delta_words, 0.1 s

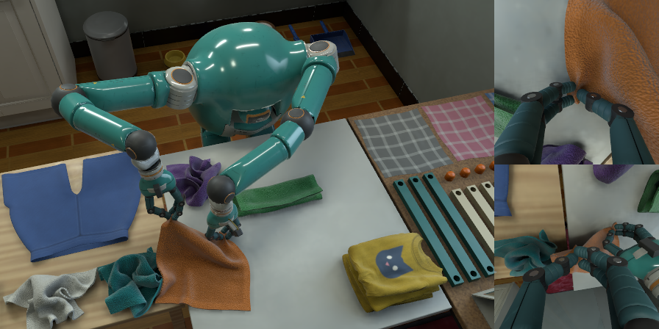R -181 1073 658, 21 95 -22, 94 -14 30, 0, tips 0 -6 143, 12 4 144, -12 9 146. L -43 1196 665, 0 100 1, -82 1 -57, 1, tips 0 8 142, 12 -9 144, -12 -10 145. Base. Camera 1993, 2 79 61, 100 -2 0

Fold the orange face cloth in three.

R right 0t500502499i500501500m500496498 L left 2 down 3 near 1 tipaway 0 close 1t500493497i500506498m500507498 B500500500
